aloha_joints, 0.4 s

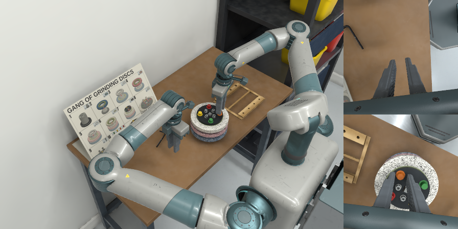R joints 114 54 -106 128 -77 85 61, 469 -259 144, 0 0 -100, -19 98 0, 26. L joints 96 23 -83 115 98 -96 -1, 493 39 147, 0 0 -100, -100 7 0, 22. Torso joints 659. Base. Camera -75 694 1275, 45 -51 -73, -77 -64 -2
[1.669, 0.399, -1.452, 2.013, 1.717, -1.672, -0.019, 0.17, 1.988, 0.939, -1.847, 2.236, -1.345, 1.475, 1.064, 0.21, 0.659, 0.000, 0.000, 0.000]

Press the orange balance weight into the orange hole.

[1.669, 0.399, -1.452, 2.013, 1.717, -1.671, -0.019, 0.17, 1.993, 0.938, -1.842, 2.234, -1.336, 1.481, 1.063, 0.21, 0.659, 0.000, 0.000, 0.000]
